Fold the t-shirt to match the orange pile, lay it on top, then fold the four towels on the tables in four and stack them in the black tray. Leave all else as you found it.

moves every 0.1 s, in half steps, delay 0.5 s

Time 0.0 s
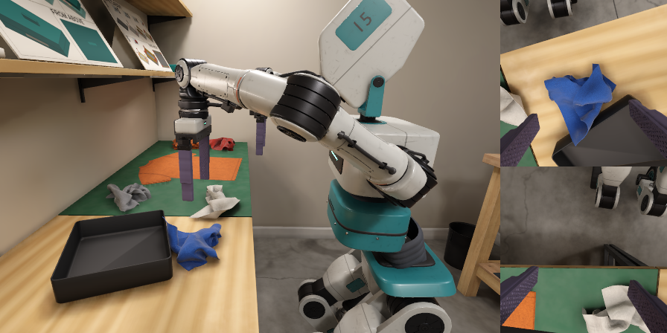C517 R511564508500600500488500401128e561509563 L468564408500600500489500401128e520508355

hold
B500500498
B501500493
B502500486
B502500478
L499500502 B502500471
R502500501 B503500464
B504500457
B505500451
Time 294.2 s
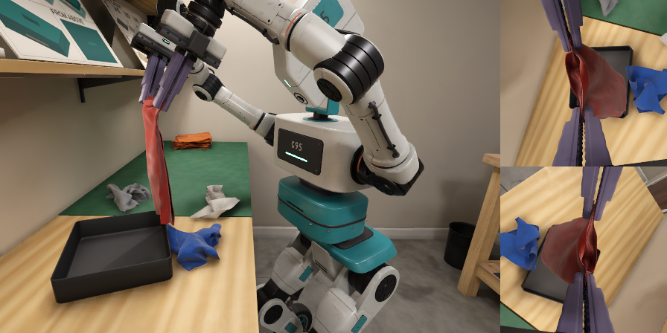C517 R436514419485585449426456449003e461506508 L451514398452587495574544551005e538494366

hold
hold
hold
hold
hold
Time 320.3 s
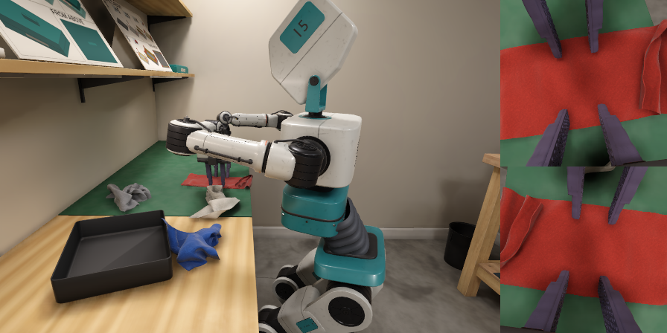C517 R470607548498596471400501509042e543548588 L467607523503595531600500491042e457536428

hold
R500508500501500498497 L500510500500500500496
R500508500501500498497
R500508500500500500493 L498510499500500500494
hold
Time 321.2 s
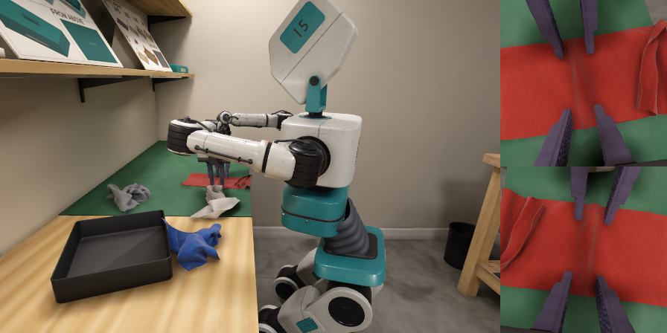C517 R470607548498596471400500509032e543548588 L468607523503595530600500491026e457536429

R500508500500500500495 L498510499498500499495
hold
hold
R500510500
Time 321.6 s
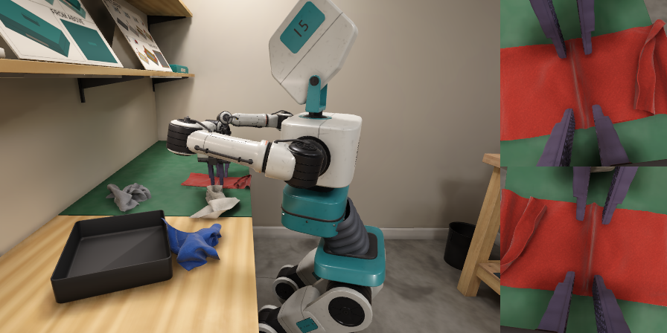C517 R470607548498595470400501509026e543548588 L468607523503595530600500491026e457536428

hold
hold
R500508500500500500494 L498510499500500500494
hold
R498510499500500500495 L498512499498498499495
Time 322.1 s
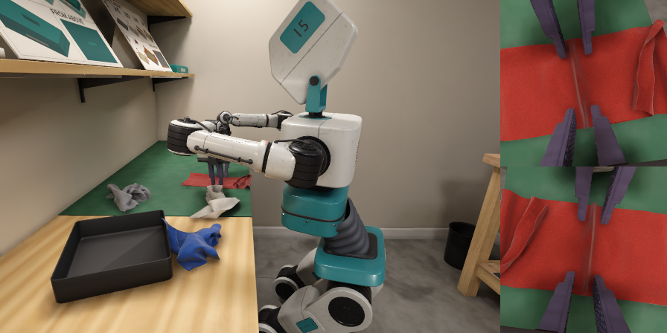C517 R470607548498595470400500509026e543548588 L467607523503595530600500491022e457536429

hold
R498508499501498498494 L498510499498500499494
R498508499499498497494 L498510499500500500494
R500508500498500499500
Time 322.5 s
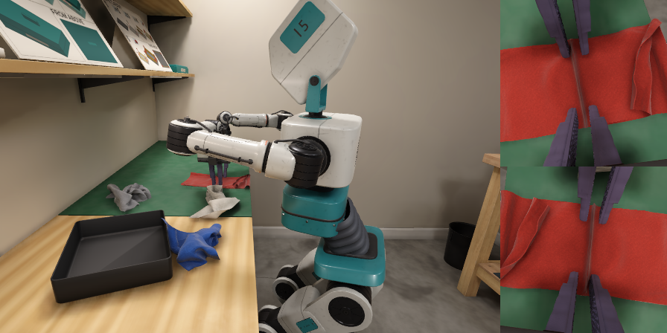C517 R470607548498595470400500509017e543548588 L467607523503595531600500491016e457536428

hold
hold
hold
hold
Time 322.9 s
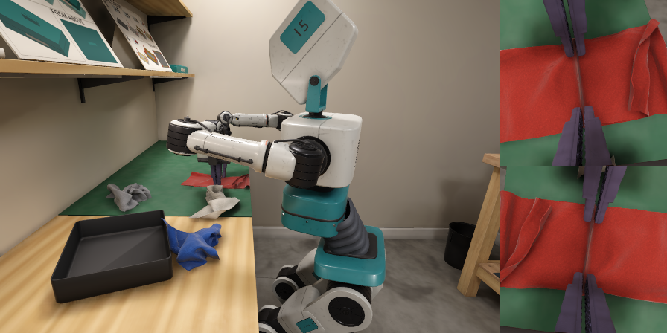C517 R470607548498596471400500509005e543548588 L467607523503595530600500491004e457536428

hold
R502506501
hold
hold
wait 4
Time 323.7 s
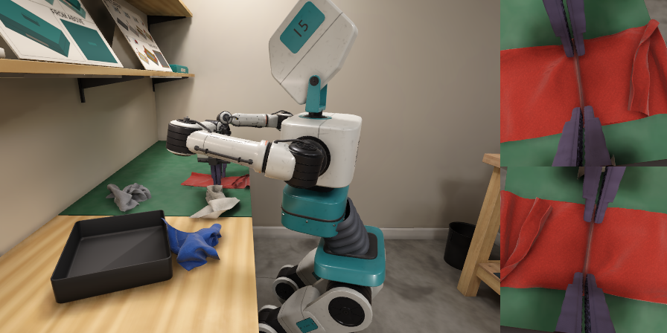C517 R470607548498595470400500509005e543548588 L467607523503595531600500491004e457536428

R500508500
hold
hold
R500506500
L498512499
hold
L498510499
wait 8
L498512499
hold
L498510499
R501508498
hold
R502506501
hold
hold
hold
R501508498
hold
hold
hold
hold
hold
R500506500
hold
hold
R501508498
hold
hold
hold
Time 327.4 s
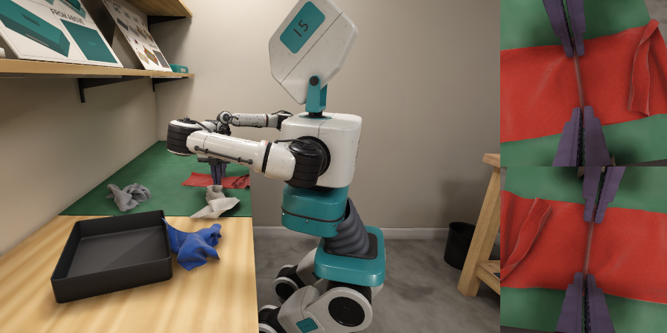C517 R470607548498595470400500509004e543548588 L467607523503595531600500491004e457536428

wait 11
R500506500501500498505 L498512499497500501505
hold
R500506500498500499512 L498510499498500499512
hold
L498508499
hold
R502506501500500500508 L498508499500500500508
hold
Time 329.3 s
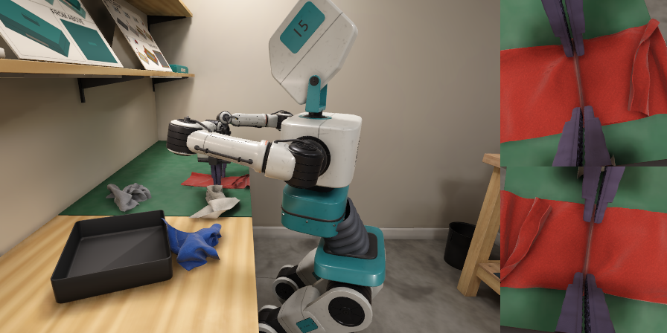C517 R470607548498596471400501509004e543548588 L467607523503595530600500491004e457536429

R500504500
hold
R500504500501500498508 L498510499498500499509
L498508499
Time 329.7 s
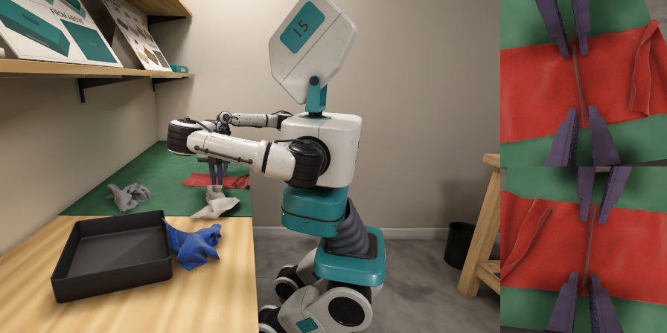C517 R470607548498595470400501509016e543548588 L467607523503595530600500491016e457536429

R500506500
hold
R500504500500500500509 L498508499499500502508
hold
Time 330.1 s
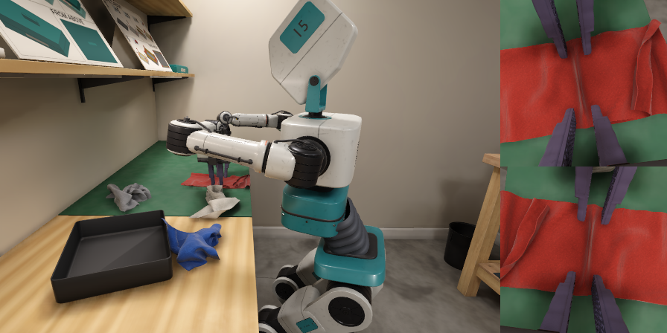C517 R470607548498595470400500509024e543548588 L467607523503595531600500491023e457536428

hold
hold
L499508497498500499503
R497504501
R497504501500500500503 L501506498
